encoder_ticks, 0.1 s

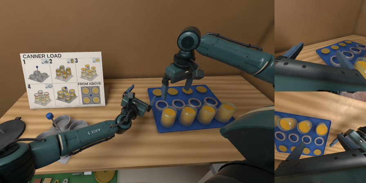R joints 67 76 -57 115 90 -102 38, 381 -360 206, -1 0 -100, 0 100 0, 110. L joints 64 -9 -104 66 -45 -33 -75, 509 -280 133, 61 -79 -5, -77 -58 -26, 110. Torso joints 464. Base. Head -27 40. Camera 104 -39 541, 68 -35 -65, -46 -89 0
2806,2909,1401,3360,3070,884,2480,110,2777,1944,868,2798,1532,1678,1198,110,464,0,0,2048,1736,2507

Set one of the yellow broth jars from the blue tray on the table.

2806,2909,1401,3360,3070,884,2480,110,2721,1928,882,2796,1524,1587,1241,110,464,0,0,2048,1738,2507
